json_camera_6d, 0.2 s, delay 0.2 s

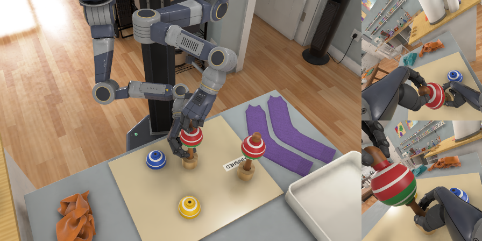R 31 117 1121, 55 83 -8, -78 48 -40, 16, tips 17 29 124, 22 59 125, 6 61 124, -10 43 56, -22 42 51. L 36 13 992, 0 64 77, 66 -58 48, 18, tips 19 -30 124, 24 -62 125, 6 -63 125, -10 -43 56, -22 -42 51. Base. Camera 1016, 0 -64 -77
{"right": {"position": [0.031, 0.117, 1.121], "rotation": [0.297, -0.287, -0.911, -0.777, 0.482, -0.405], "gripper": 0.016, "thumb": [0.017, 0.029, 0.124], "index": [0.022, 0.059, 0.125], "middle": [0.006, 0.061, 0.124], "ring": [-0.010, 0.043, 0.056], "little": [-0.022, 0.042, 0.051]}, "left": {"position": [0.036, 0.013, 0.992], "rotation": [-0.753, -0.506, 0.421, 0.658, -0.580, 0.480], "gripper": 0.018, "thumb": [0.019, -0.030, 0.124], "index": [0.024, -0.062, 0.125], "middle": [0.006, -0.063, 0.125], "ring": [-0.010, -0.043, 0.056], "little": [-0.022, -0.042, 0.051]}, "base": [0.000, 0.000, 0.000]}

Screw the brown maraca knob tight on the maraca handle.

{"right": {"position": [0.032, 0.116, 1.121], "rotation": [0.296, -0.288, -0.911, -0.774, 0.487, -0.405], "gripper": 0.001, "thumb": [0.019, 0.059, 0.112], "index": [0.020, 0.041, 0.118], "middle": [0.006, 0.051, 0.120], "ring": [-0.010, 0.043, 0.056], "little": [-0.021, 0.041, 0.051]}, "left": {"position": [0.036, 0.012, 0.993], "rotation": [-0.749, -0.510, 0.423, 0.663, -0.577, 0.477], "gripper": 0.003, "thumb": [0.014, -0.058, 0.112], "index": [0.021, -0.047, 0.120], "middle": [0.006, -0.049, 0.119], "ring": [-0.010, -0.043, 0.056], "little": [-0.021, -0.042, 0.051]}, "base": [0.000, 0.000, 0.000]}
